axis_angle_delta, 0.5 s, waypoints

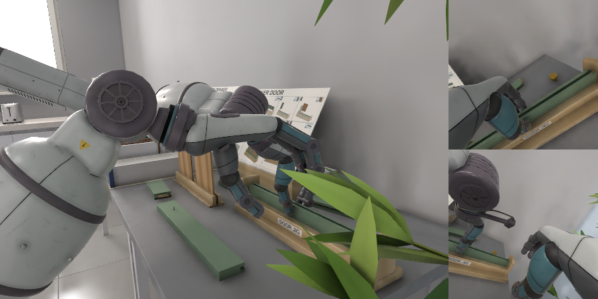R 619 -387 185, 47 -17 -86, 81 -29 50, 70, tips 21 13 153, 30 103 155, 6 103 155. L 781 -238 68, 0 -2 -100, -100 1 0, 14, tips 21 -41 153, 30 -75 155, 6 -76 154. Base. Camera 347 -731 342, 45 87 -21, 88 -47 -4

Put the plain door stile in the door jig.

right position: 0.0 0.0 0.1; rotation: -0.31 0.95 0.07 0.4; gripper: 7.0; thumb: 0.0 0.0 0.0; index: 0.0 0.1 0.0; middle: 0.0 -0.1 0.0
left position: 0.0 0.0 0.0; rotation: -0.64 0.39 0.66 0.7; gripper: 0.8; thumb: 0.0 -0.2 -0.1; index: 0.0 0.2 -0.1
base: 0.0 0.1 0.0
